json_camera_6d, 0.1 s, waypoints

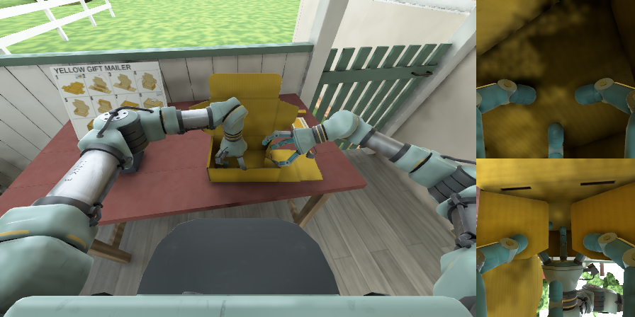R 123 -30 598, -84 29 46, -36 35 -87, 72, tips 0 -44 146, 38 22 147, -38 22 146. L -14 24 657, 2 65 76, -100 2 1, 47, tips 0 31 132, 27 -16 132, -28 -16 133. Base. Head 0 49. Camera 512, 0 -66 -75
{"right": {"position": [0.123, -0.030, 0.598], "rotation": [0.409, 0.893, 0.187, -0.357, 0.345, -0.868], "gripper": 0.072, "thumb": [0.000, -0.044, 0.146], "index": [0.038, 0.022, 0.147], "middle": [-0.038, 0.022, 0.146]}, "left": {"position": [-0.014, 0.024, 0.657], "rotation": [0.008, 0.757, -0.653, -1.000, 0.019, 0.010], "gripper": 0.047, "thumb": [0.000, 0.031, 0.132], "index": [0.027, -0.016, 0.132], "middle": [-0.028, -0.016, 0.133]}, "base": [0.000, 0.000, 0.000], "head": [0.000, 0.851]}

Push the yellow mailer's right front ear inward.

{"right": {"position": [0.107, -0.028, 0.595], "rotation": [0.384, 0.906, 0.176, -0.390, 0.333, -0.859], "gripper": 0.072, "thumb": [0.000, -0.044, 0.146], "index": [0.039, 0.022, 0.146], "middle": [-0.038, 0.022, 0.146]}, "left": {"position": [-0.014, 0.028, 0.663], "rotation": [0.000, 0.756, -0.654, -1.000, 0.009, 0.010], "gripper": 0.050, "thumb": [0.000, 0.032, 0.135], "index": [0.029, -0.016, 0.134], "middle": [-0.028, -0.016, 0.133]}, "base": [0.000, 0.000, 0.001], "head": [0.000, 0.834]}
